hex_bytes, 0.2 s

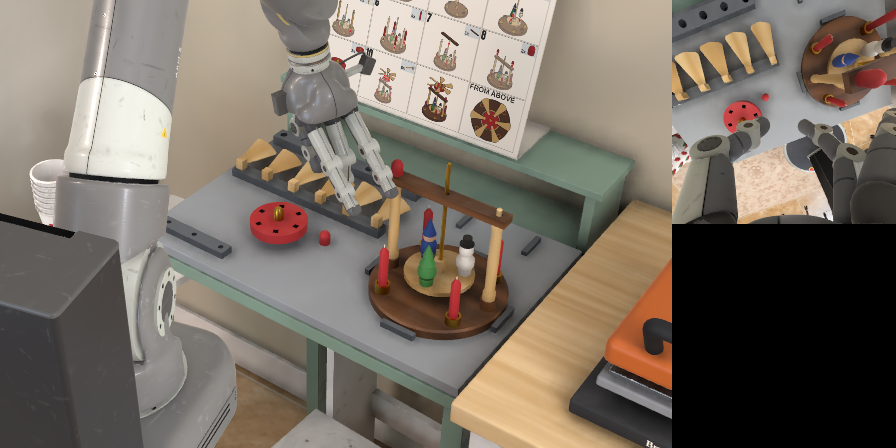R 2 908 1377, 15 99 0, 51 -8 -86, 38, tips 0 -32 176, 30 125 157, 0 30 178, -30 122 159. Camera 1095, 1 59 81, 100 -2 0

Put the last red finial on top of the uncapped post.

7F677292A7D67C79C1C0A800800800800800800800800800800800800
